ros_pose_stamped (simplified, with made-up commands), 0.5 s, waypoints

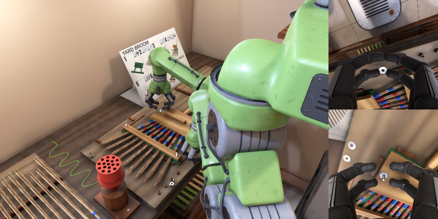R 585 -146 59, 0 0 -100, -86 -50 0, 22, tips 18 -19 130, 18 19 131, -18 19 130, -18 -19 130. L 286 -4 46, 1 0 -100, 34 94 0, 0, tips 18 8 130, 18 -5 130, -18 -14 131, -18 13 131. Base. Camera -34 554 748, 52 -61 -60, -77 -64 -2
right_pose: {position: {x: 0.5847, y: -0.1457, z: 0.0589}, orientation: {x: -0.867, y: 0.498, z: -0.002, w: 0.001}}
right_gripper: {position: 0.0223}
right_thumb: {thumb_x: 0.0185, thumb_y: -0.0192, thumb_z: 0.1302}
right_index: {index_x: 0.0184, index_y: 0.0191, index_z: 0.1307}
right_middle: {middle_x: -0.0184, middle_y: 0.0189, middle_z: 0.1305}
right_ring: {ring_x: -0.0184, ring_y: -0.0192, ring_z: 0.1305}
left_pose: {position: {x: 0.2863, y: -0.0042, z: 0.0458}, orientation: {x: 0.172, y: 0.985, z: 0.000, w: 0.003}}
left_gripper: {position: 0.0000}
left_thumb: {thumb_x: 0.0185, thumb_y: 0.0079, thumb_z: 0.1303}
left_index: {index_x: 0.0184, index_y: -0.0050, index_z: 0.1302}
left_middle: {middle_x: -0.0184, middle_y: -0.0137, middle_z: 0.1305}
left_ring: {ring_x: -0.0184, ring_y: 0.0135, ring_z: 0.1305}
base: {forward: 0.0000, left: 0.0000, turn_left: 0.000}

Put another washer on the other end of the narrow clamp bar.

right_pose: {position: {x: 0.6110, y: -0.1369, z: 0.0799}, orientation: {x: -0.714, y: 0.700, z: -0.002, w: 0.000}}
right_gripper: {position: 0.0224}
right_thumb: {thumb_x: 0.0185, thumb_y: -0.0193, thumb_z: 0.1302}
right_index: {index_x: 0.0184, index_y: 0.0189, index_z: 0.1305}
right_middle: {middle_x: -0.0184, middle_y: 0.0184, middle_z: 0.1304}
right_ring: {ring_x: -0.0184, ring_y: -0.0193, ring_z: 0.1304}
left_pose: {position: {x: 0.3275, y: 0.0325, z: 0.0851}, orientation: {x: 0.031, y: 1.000, z: 0.001, w: -0.001}}
left_thumb: {thumb_x: 0.0185, thumb_y: 0.0064, thumb_z: 0.1294}
left_index: {index_x: 0.0184, index_y: -0.0018, index_z: 0.1287}
left_middle: {middle_x: -0.0184, middle_y: -0.0098, middle_z: 0.1288}
left_ring: {ring_x: -0.0184, ring_y: 0.0096, ring_z: 0.1288}
base: {forward: 0.0001, left: -0.0001, turn_left: 0.000}
